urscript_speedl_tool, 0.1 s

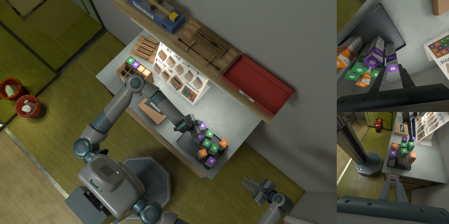R 351 1461 16, -44 82 37, 65 0 76, 16. L 135 1548 356, 47 87 18, -35 0 94, 40. Base. Camera 1723, -5 96 28, 100 5 0

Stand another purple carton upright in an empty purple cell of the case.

speedl(in_tool([0.000, 0.000, 0.000, 0.00, 0.00, 0.00]), a=5) # right
rq_move(223) # right
speedl(in_tool([-0.034, 0.000, -0.055, 0.00, 0.00, 0.00]), a=5) # left
rq_move(180) # left
set_base([0.000, 0.000, 0.00])
